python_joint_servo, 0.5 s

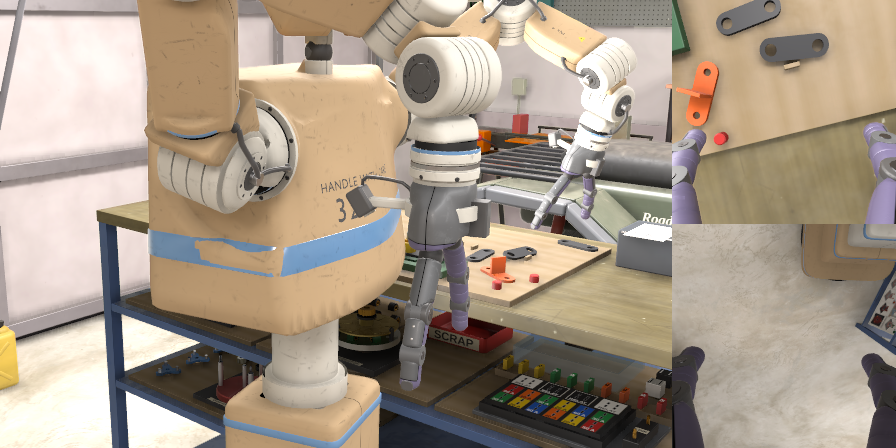R joints -14 141 26 124 -58 39 65, 309 -355 187, 0 0 -100, 0 100 0, 126, tips 0 -74 146, 0 74 147. L joints -31 136 12 101 -74 34 1, 281 516 115, -28 12 -95, 46 89 -2, 126, tips 0 75 146, 0 -74 147. Torso joints 467. Base. Camera 511 -1039 469, -39 89 -24, 91 41 1
right.servo_j([-0.241, 2.470, 0.448, 2.165, -1.016, 0.688, 1.136])
right.gripper.move(0.126)
right.move_thumb(0.000, -0.074, 0.146)
right.move_index(0.000, 0.074, 0.147)
left.servo_j([-0.543, 2.368, 0.209, 1.757, -1.294, 0.595, 0.017])
left.gripper.move(0.126)
left.move_thumb(0.000, 0.075, 0.146)
left.move_index(0.000, -0.074, 0.147)
torso.move(0.467)
base.move(0.000, 0.000, 0.000)

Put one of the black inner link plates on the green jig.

right.servo_j([-0.240, 2.469, 0.448, 2.165, -1.016, 0.688, 1.136])
left.servo_j([-0.461, 2.344, 0.112, 1.801, -1.261, 0.587, 0.006])
left.gripper.move(0.097)
left.move_thumb(0.000, 0.057, 0.146)
left.move_index(0.000, -0.053, 0.147)
